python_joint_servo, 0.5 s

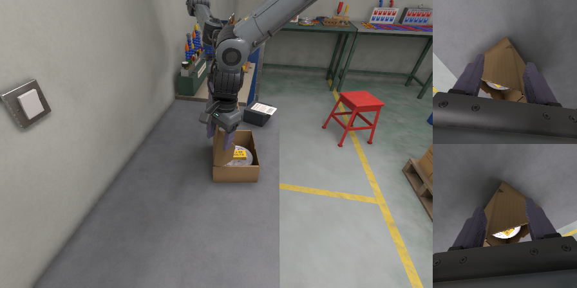R joints -4 25 -56 107 -17 -80 -12, 239 -60 234, 14 -1 -99, -99 4 -14, 60. L joints 69 24 -118 75 -44 -5 -40, 461 145 234, 0 -13 -99, -4 -99 13, 60. Torso joints 767. Base. Camera 892 526 671, -58 -53 -62, -67 74 0
right.servo_j([-0.073, 0.431, -0.969, 1.873, -0.300, -1.399, -0.203])
right.gripper.move(0.060)
left.servo_j([1.207, 0.424, -2.058, 1.318, -0.773, -0.092, -0.706])
left.gripper.move(0.060)
torso.move(0.767)
base.move(0.000, 0.000, 0.000)

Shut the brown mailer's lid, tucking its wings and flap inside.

right.servo_j([0.008, 0.285, -0.967, 1.740, -0.314, -1.429, -0.230])
left.servo_j([1.175, 0.432, -2.047, 1.462, -0.776, -0.218, -0.621])
